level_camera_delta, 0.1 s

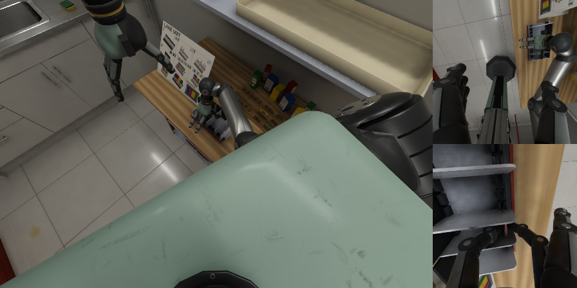R -59 764 483, -9 99 -9, -70 -13 -70, 8, tips 0 -14 145, 23 88 140, 0 12 146, -23 91 139. L -189 317 327, 0 100 0, 86 0 52, 126, tips 0 76 145, 23 -74 147, 0 -74 147, -23 -74 147. Base. Head -31 66. Camera 820, 0 91 40, 100 0 0

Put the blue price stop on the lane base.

R500482500500500500505t500497500i500511491m500502500r500510492 L500500500 B500500500
